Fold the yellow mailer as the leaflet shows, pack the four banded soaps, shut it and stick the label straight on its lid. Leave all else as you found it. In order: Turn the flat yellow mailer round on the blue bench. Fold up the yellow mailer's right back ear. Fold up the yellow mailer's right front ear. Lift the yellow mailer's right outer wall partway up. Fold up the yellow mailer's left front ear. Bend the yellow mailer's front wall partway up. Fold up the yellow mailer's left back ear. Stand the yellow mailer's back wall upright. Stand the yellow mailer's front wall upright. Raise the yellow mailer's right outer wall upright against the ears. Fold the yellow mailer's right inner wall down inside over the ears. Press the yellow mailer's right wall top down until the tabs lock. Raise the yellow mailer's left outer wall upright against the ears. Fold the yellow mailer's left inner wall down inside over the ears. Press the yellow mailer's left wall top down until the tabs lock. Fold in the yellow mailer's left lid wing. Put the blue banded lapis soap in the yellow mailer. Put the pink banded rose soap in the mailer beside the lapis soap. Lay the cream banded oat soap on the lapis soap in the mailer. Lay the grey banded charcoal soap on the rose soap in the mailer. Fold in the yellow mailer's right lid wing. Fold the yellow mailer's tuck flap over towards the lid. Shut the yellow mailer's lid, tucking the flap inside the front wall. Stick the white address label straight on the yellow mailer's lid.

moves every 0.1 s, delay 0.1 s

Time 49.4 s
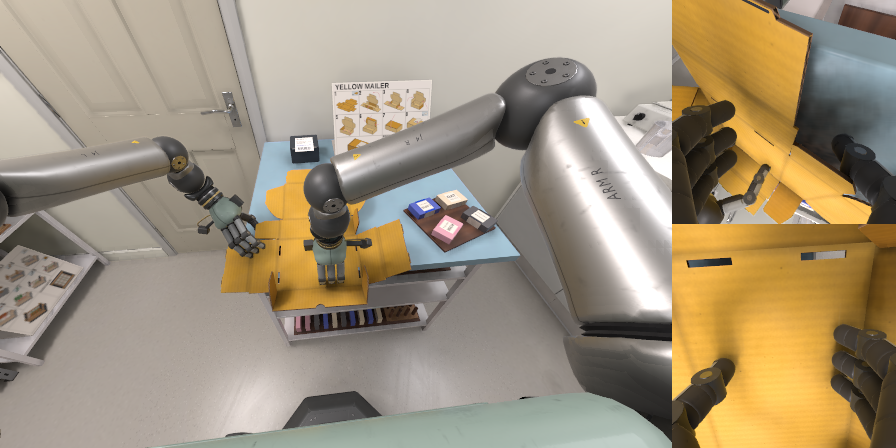C547 R500633337498598519509519402079t500450645i523548647m500547647r477547647e567530323 L449627353561576479492533594078t500549645i523453647m500453646r477453647e391545295 E494547

R502513503487500498500 L508489501504500500500
R502512501491500499500i500499500m500502500e495509503 L518485500506500503500
R502511499495500499500e495506502 L530483501506501506500
Rm500501500 L538488502503503509500
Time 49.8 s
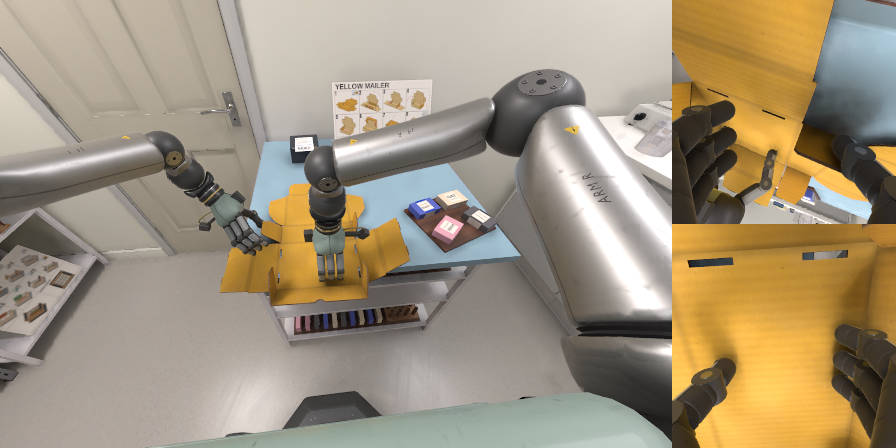C547 R500635338500600500509500400079t500451645i523549647m500548647r477548647e566532323 L455622353559579484491527596078t500549645i523453647m500453646r477453647e390542293 E494547

Rt500501501i500499500 L540497503500503511500e534487523
L539510503499503511500e539492525
L533519503499503510500
Ri500499500 L522523501499502508500
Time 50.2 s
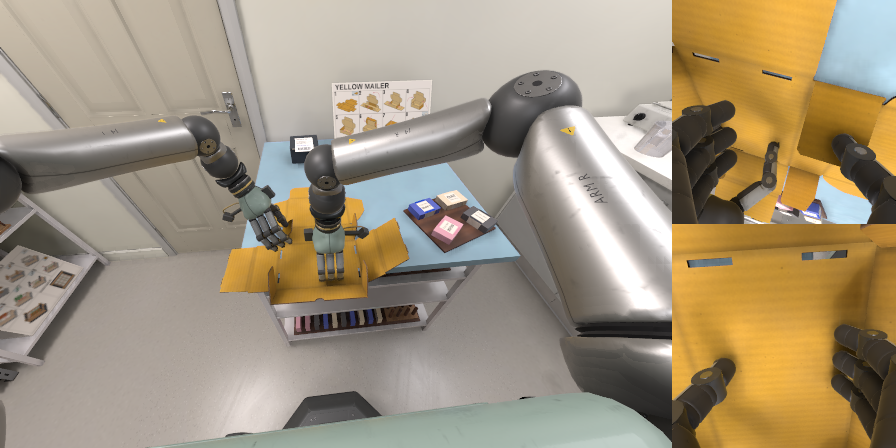C547 R500635338500600499509499400079t500450645i523548647m500548647r477548647e565532323 L470624354545587481492525597078t500549645i523453647m500453646r477453647e404539303 E494547

R502510498 L512520500500501505500
L505512500
Lt500502500
Ri500499500
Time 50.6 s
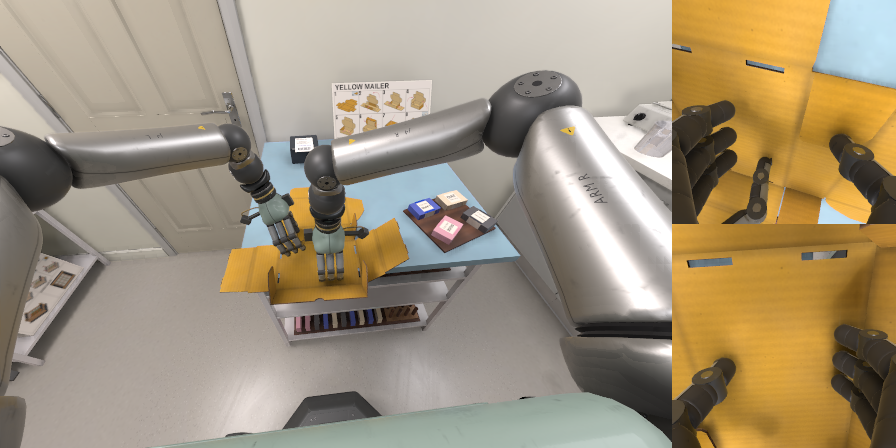C547 R500635339500600500509500400079t500450645i523548646m500547646r477547646e566532324 L475629355539590482491523597076t500547645i523453647m500453646r477453647e409540306 E494547

Lt500503501
L501501499t500506501i500498500m500498501r500498500
Rt500502500i500498500 L501487504500501498500t500510501i500494500m500494501r500495500
L499474510503500495500t500515500i500491500m500491500r500491500
